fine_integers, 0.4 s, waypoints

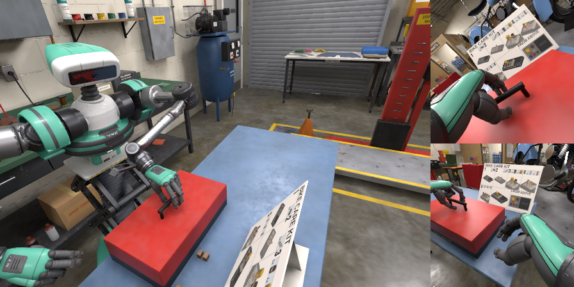R 449 -369 140, -2 63 -78, 95 26 18, 20, tips 15 29 124, 23 65 125, 7 64 125, -10 40 66, -21 39 60. L 526 -82 126, 40 -4 -92, -92 -5 -39, 33, tips 15 -23 124, 24 -71 125, 6 -71 125, -10 -40 66, -21 -39 59. Base. Camera 983 -445 663, -51 70 -49, 82 56 -5
44887,-36912,14017,-15291,-21379,-7352,2022,1472,2924,12427,2340,6451,12509,655,6440,12542,-993,4046,6577,-2141,3877,5964,52628,-8194,12603,-20590,19773,-4685,3293,1525,-2316,12433,2388,-7095,12532,591,-7123,12479,-1011,-4007,6597,-2120,-3937,5917,0,0,0

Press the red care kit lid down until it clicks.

44931,-36928,14063,-15288,-21380,-7356,2055,1449,2856,12435,2323,6484,12505,646,6490,12547,-995,4050,6593,-2118,3877,5965,52250,-8230,12276,-20567,19849,-4532,5274,1343,-342,12526,2407,-7101,12561,595,-7166,12536,-1021,-4021,6534,-2085,-3941,5920,2,3,-1
